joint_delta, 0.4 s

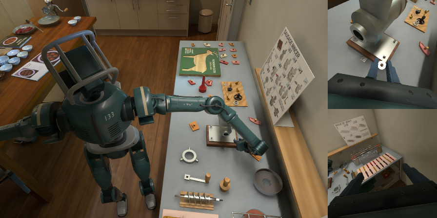R joints 97 86 -64 124 -67 50 -2, 431 -239 499, 66 64 -40, 70 -72 0, 110. L joints 71 82 -114 50 -87 94 150, 139 709 99, -70 -3 -71, -7 100 2, 22. Torso joints 473. Base. Camera 736 199 1118, -68 10 -73, 20 98 -5

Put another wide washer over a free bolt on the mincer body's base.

R500499500500500500500500 L504466416430587475465497
